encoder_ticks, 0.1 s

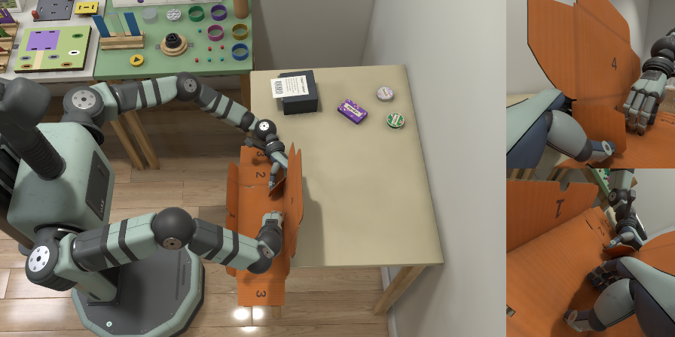R joints 111 -11 -16 68 -58 -16 -50, 558 -42 815, 8 0 -100, 6 100 1, 54, tips 16 7 104, 17 74 105, 3 73 105, -10 74 102. L joints 72 32 59 54 -43 -39 -26, 593 84 835, -19 -90 -40, -85 35 -39, 47, tips 13 -9 104, 17 -69 105, 3 -69 105, -10 -69 102. Torso joints 660. Base. Camera 576 -542 2155, -5 47 -88, 100 -1 -5
3311,1918,1867,2827,1387,1870,1482,54,16,7,104,17,74,105,3,73,105,-10,74,102,2872,2414,2719,2662,1558,1602,1752,47,13,-9,104,17,-69,105,3,-69,105,-10,-69,102,660,0,0,2048

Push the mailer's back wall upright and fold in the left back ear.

3296,1917,1865,2819,1398,1870,1479,54,13,7,104,17,73,106,3,73,105,-10,73,102,2819,2354,2780,2520,1512,1454,1712,46,12,-10,104,18,-68,105,3,-68,105,-10,-69,102,659,0,0,2048
